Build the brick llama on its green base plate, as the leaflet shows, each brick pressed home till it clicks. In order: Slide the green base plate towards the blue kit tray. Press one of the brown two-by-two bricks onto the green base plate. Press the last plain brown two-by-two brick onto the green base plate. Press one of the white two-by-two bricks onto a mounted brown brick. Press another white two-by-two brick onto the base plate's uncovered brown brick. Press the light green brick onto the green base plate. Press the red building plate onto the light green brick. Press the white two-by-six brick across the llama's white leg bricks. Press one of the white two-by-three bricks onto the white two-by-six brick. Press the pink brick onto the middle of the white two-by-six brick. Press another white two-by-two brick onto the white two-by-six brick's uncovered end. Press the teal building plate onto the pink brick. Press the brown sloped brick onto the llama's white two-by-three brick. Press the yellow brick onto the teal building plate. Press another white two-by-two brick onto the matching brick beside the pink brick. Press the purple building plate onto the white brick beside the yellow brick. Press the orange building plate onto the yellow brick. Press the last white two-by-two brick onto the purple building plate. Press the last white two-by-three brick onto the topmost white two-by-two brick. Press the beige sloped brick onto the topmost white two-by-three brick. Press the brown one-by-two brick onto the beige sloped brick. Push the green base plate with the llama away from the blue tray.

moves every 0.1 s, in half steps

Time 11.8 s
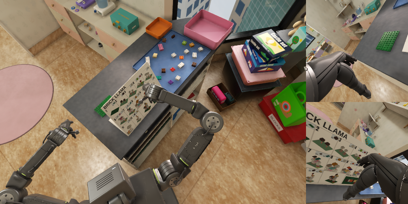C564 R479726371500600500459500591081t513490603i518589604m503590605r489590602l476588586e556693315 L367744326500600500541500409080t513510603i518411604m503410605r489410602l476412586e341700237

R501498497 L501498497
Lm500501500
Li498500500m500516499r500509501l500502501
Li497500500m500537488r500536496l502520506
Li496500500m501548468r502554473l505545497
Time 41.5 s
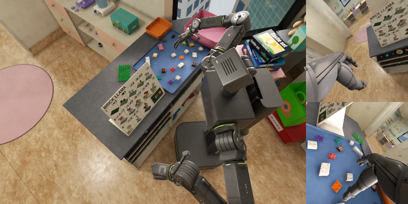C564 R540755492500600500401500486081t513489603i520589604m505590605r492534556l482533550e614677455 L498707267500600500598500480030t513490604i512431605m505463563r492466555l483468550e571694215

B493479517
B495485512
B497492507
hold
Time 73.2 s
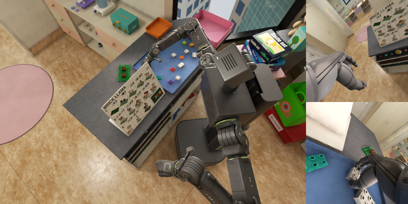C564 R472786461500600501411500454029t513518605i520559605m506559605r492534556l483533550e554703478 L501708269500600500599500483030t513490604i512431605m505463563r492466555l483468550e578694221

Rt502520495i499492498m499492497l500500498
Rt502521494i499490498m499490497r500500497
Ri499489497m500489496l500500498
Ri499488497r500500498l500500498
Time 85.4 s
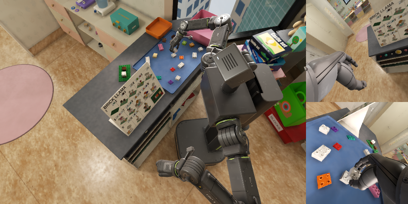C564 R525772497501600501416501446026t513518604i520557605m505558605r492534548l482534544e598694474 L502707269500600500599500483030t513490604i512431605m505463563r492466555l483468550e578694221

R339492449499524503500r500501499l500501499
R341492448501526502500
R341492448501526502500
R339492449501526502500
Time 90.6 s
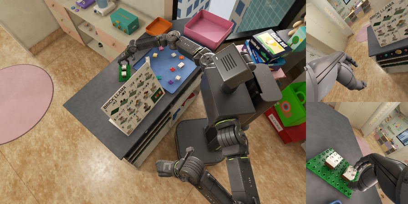C564 R430774470499600501400499494044t513510605i520567606m505566605r492536548l481534545e526712466 L501708269500600500599500483030t513490604i512431605m505463563r492466555l483468550e578695221

R642478568498514501500m500506500r500499503l500500503
R651490573499518498500t500499500l500500503
R652496572499520498500r500500502l500500501
R652498572498522496500m500501500l500500501
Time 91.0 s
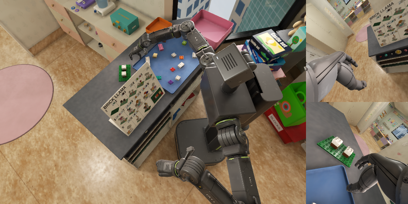C564 R454771482499600501400499503054t513506605i520573605m505572605r492534552l481534548e548704477 L502707269500600500599500483030t513490604i512431605m505463563r492466555l483468550e578694221

R653498574499522498500
R651496575497524499500r500500502l500500501e620446512
R651496575497524499500l501499502
R651498575497526499500
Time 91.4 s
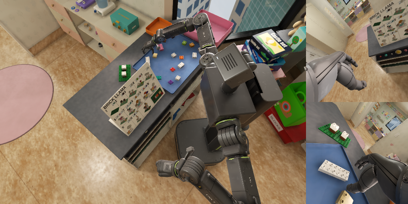C564 R479771495499600501401499517054t513506605i520573605m505573605r492534555l482533549e568694480 L501708269500600500599500483030t513490604i512431605m505463563r492466555l483468550e578694221

R653500574499526498500
R653498574499526498500
R651496575499526498500
R651496575499524498500
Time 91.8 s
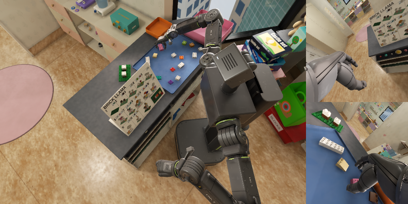C564 R505771507500600501405499531054t513506605i520573605m505573605r492534555l482533550e585687477 L501708269500600500599500483030t513490604i512431605m505463563r492466555l483468550e578694221

R651496575500524500500
R651498575500522500500
R649498574500520500500
R646500573499518498500
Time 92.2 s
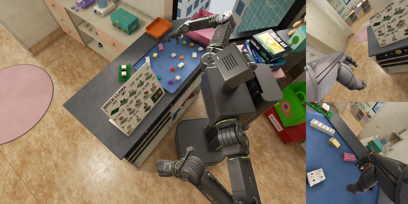C564 R530770520499600501410499543054t513506605i520573605m505573605r492534555l482533550e602689471 L502707269500600500599500483030t513490604i512431605m505463563r492466555l483468550e578694221

R637500568499516498500
R611500553
R578500536500508500500
R544500521
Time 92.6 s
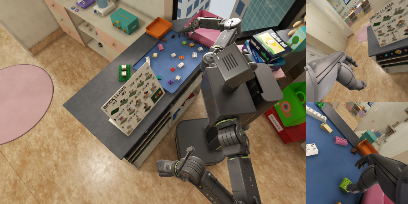C564 R550770530500600500413500550054t513506605i520573605m505573605r492534555l482533550e612697466 L502707269500600500599500483030t513490604i512431605m505463563r492466555l483468550e578694221

hold
hold
hold
hold
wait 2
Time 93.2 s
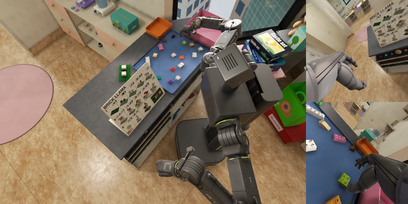C564 R552770531500600500414500551054t513506605i520573605m505573605r492534555l482533550e613698465 L502707269500600500599500483030t513490604i512431605m505463563r492466555l483468550e578694221

hold
R500524500t500505500i500495500m500495500
R500550500499500498500
R500570500m500495500
R499570498t500504500i500495500m500495500
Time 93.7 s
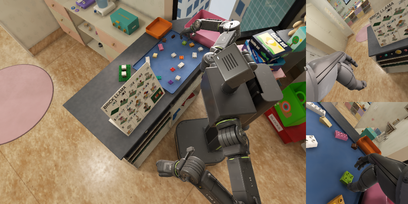C564 R552777531500600500414500551046t513510605i520568605m505568605r492534555l482533550e611702466 L502707269500600500599500483030t513490604i512431605m505463563r492466555l483468550e578694221

R500554500t500504500i500495500m500495500
R499534498t500504500i500495500m500495500
Rt500504500i500495500m500495500
Rt500504500i500494500m500495500
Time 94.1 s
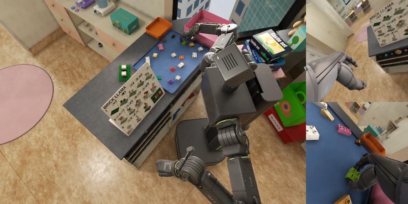C564 R552784531500600500414501551036t513514605i520563605m505562605r492534555l482533550e610706467 L502707269500600500599500483030t513490604i512431605m505463563r492466555l483468550e578694221

R502500499t500504500i500494500m500495500
Rt500504500i500494500m500495500
Rt499500500i500496500m500495500
Rt500505499i499497499m500499499
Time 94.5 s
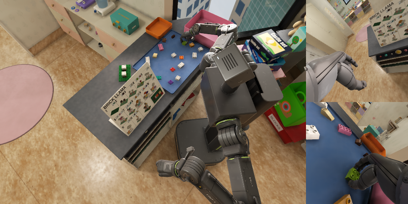C564 R552784531501600500414501551029t513516605i520557606m505558605r492534555l482533550e610706467 L502707269500600500599500483030t513490604i512431605m505463563r492466555l483468550e578694221

Rt501514497i499494498m500496498r500500498l500500498
Rt502523494i499492497m499493497
Rt502522494i499490497m499492497r500500497l501500498
Rt502522494i499489497m499490497l501500498
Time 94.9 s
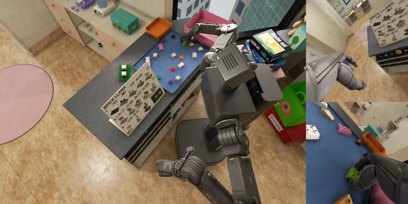C564 R552784531501600500414501551027t513518604i520557605m505558605r492534553l483533548e610706467 L502707269500600500599500483030t513490604i512431605m505463563r492466555l483468550e578694221

Rt502521494i498488497r500500498
Rr500500498l500500498
R500488500r500500498l500500498
R500472500
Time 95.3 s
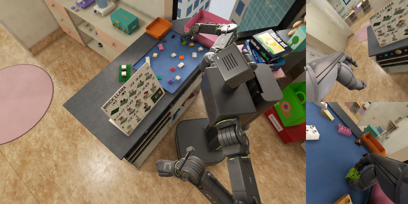C564 R552784531501600500414501551026t513518604i520557605m505557605r492534550l483533546e610706467 L502707269500600500599500483030t513490604i512431605m505463563r492466555l483468550e578694221

R481448491500498500500r499500498l500500498
R449430476500494500500
R410430458500490500500
R378450443500486500500r500501498l500501499
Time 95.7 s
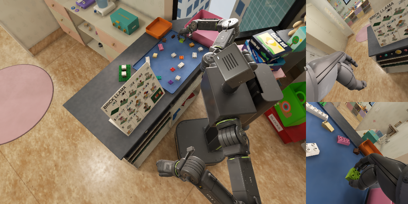C564 R543773527501600500412500548026t513518604i519557605m505557605r491534549l482533544e609698468 L502707269500600500599500483030t513490604i512431605m505463563r492466555l483468550e578694221

R358472432500482500500
R348488428500480500500
R348492428500478500500
R348494428498476501500
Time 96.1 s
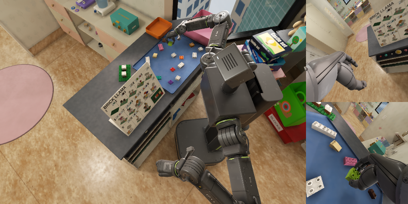C564 R518770516502600501407501537026t513518604i519557605m505557605r492535547l482534544e596689474 L502708269500600500599500483030t513490604i512431605m505463563r492466555l483468550e578694221

R348494428499474503500
R348492428499474503500
R348492428501474502500
R348492428500474500500
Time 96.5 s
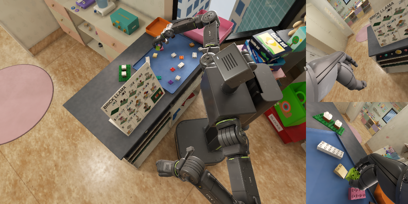C564 R491769504501600500403501523026t513518604i519557605m505557605r492535547l482534544e579691479 L501708269500600500599500483030t513490604i512431605m505463563r492466555l483468550e578694221

R348492428500472500500
R348492430501472502500
R350492429501474502500
R350492429501476502500
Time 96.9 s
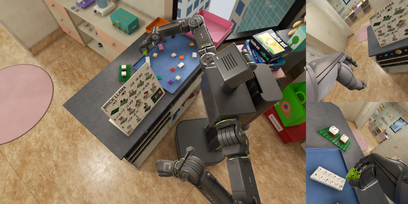C564 R465769492501600500400501507026t513518604i519557605m505557605r492535547l482534544e560699479 L501708269500600500599500483030t513490604i512431605m505463563r492466555l483468550e578694221

R350494429501478502500
R348500430501480502500
R359518434503482501500
R381542444503486501500
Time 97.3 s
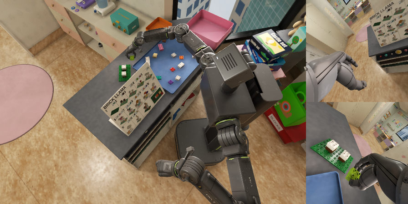C564 R440770480502600500400502495026t513518604i519557605m505557605r492535547l482534544e536707472 L501708269500600500599500483030t513490604i512431605m505463563r492466555l483468550e578694221

R416558460503490501500t501521494r500501499l500501499
R456564479
R484552494
R501540502
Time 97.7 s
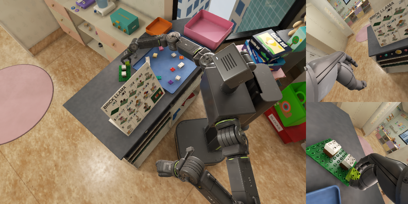C564 R432780476502600500400502492026t512518604i519557605m505557605r492536547l482535543e524714464 L501708269500600500599500483030t513490604i512431605m505463563r492466555l483468550e578694221

R503524503e494508492
R503516501e493502494
R500510500
hold
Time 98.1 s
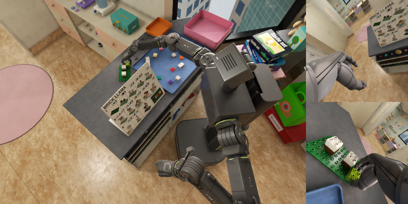C564 R432783477501600501400501492026t512518604i519557605m505557605r492536547l482535543e523716463 L501708269500600500599500483030t513490604i512431605m505463563r492466555l483468550e578695221

R502504499
hold
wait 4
R503498501
R502496499
